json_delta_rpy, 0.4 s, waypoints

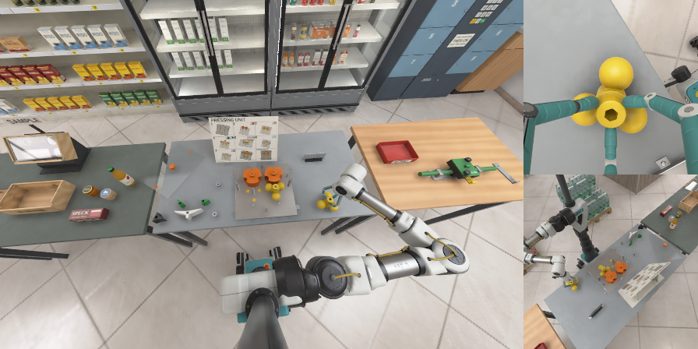R 371 -444 77, 0 0 -100, -38 92 0, 35, tips 0 -23 200, 20 11 200, -22 13 200. Base. Camera 65 -19 1012, 48 -6 -87, -12 -99 -1

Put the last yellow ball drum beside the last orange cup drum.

{"arm": {"position": {"x": 0.4, "y": -0.2, "z": 6.2}, "grip": 0.09, "thumb": {"thumb_x": 0.0, "thumb_y": 15.6, "thumb_z": -4.5}, "index": {"index_x": -16.8, "index_y": -10.2, "index_z": -6.9}, "middle": {"middle_x": 19.0, "middle_y": -10.9, "middle_z": -6.5}}}
